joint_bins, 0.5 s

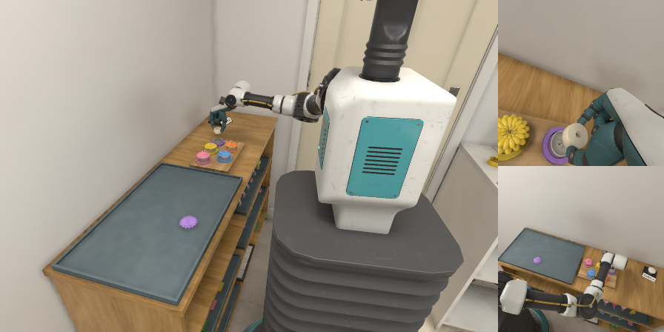R joints 10 62 73 54 -52 15, 452 -669 99, 5 4 -100, 89 -45 3, 20, tips 15 22 124, 15 70 126, 7 44 67, -10 42 59, -22 41 53. Torso joints 358. Base. Camera 171 539 650, 9 -85 -52, -99 -13 4

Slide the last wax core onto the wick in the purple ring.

129 124 125 126 130 125 12 128 128 128 128 128 128 128 128 128 128 128 128 128 128 128 128 128 128 128
